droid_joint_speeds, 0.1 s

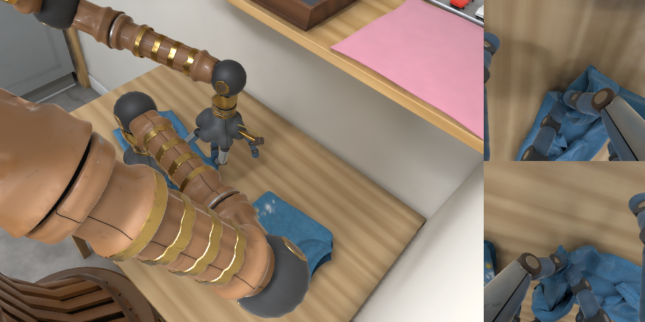R joints 48 47 -124 119 32 -91 24, 397 -54 921, 9 -5 -100, 47 88 0, 1, tips 0 -9 179, 115 0 177, 0 12 178, -116 0 177. L joints 18 46 -90 80 48 -86 125, 589 -42 894, -6 3 -100, -48 -88 0, 0, tips 0 12 179, 116 0 177, 0 -8 180, -116 0 177. Torso joints 590. Base. Camera 118 -548 1756, 47 41 -78, 73 -68 8

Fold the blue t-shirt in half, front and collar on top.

[-0.17, -0.08, 0.19, -0.02, 0.04, -0.14, 0.02, 1.00, 0.000, 0.000, 0.000, 0.000, 0.000, 0.000, 0.000, 0.000, 0.000, 0.000, 0.000, 0.000, 0.12, 0.08, -0.10, 0.12, 0.08, -0.02, 0.02, 1.00, 0.000, 0.000, 0.000, 0.000, 0.000, 0.000, 0.000, 0.000, 0.000, 0.000, 0.000, 0.000, -0.003, 0.000, 0.000, 0.00]
